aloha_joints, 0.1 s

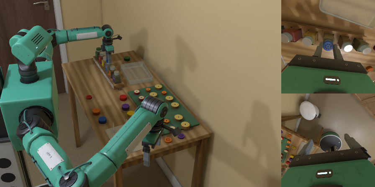R joints 116 69 -95 108 -75 105 -106, 502 -401 285, 0 0 -100, -56 -83 0, 110. L joints 53 89 -52 86 89 -92 8, 469 690 119, 0 0 -100, 20 -98 0, 36. Torso joints 565. Base. Camera 263 -1279 1154, 18 81 -55, 98 -21 1
[0.928, 1.545, -0.900, 1.498, 1.553, -1.599, 0.144, 0.32, 2.016, 1.210, -1.656, 1.886, -1.311, 1.834, -1.848, 1.00, 0.565, 0.000, 0.000, 0.000]

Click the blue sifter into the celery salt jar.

[0.923, 1.545, -0.903, 1.497, 1.552, -1.592, 0.143, 0.21, 2.016, 1.210, -1.656, 1.886, -1.311, 1.834, -1.848, 1.00, 0.565, 0.000, 0.000, 0.000]
